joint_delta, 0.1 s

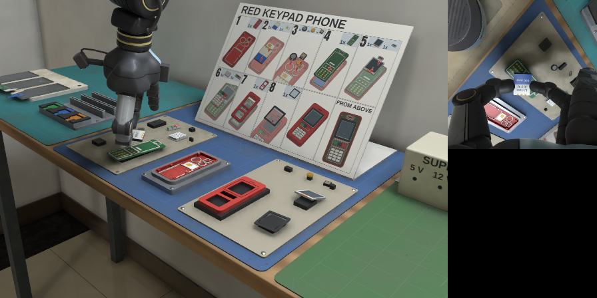R joints 20 42 12 112 4 25 -38, 676 -78 54, 7 17 -98, 92 37 13, 26, tips 0 -26 158, 30 115 165, 0 23 160, -30 118 163. Torso joints 583. Camera -11 -570 398, 84 35 -41, 40 -92 3

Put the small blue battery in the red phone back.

R529497502501400514372496t500502499i500505495m500498499r500499500
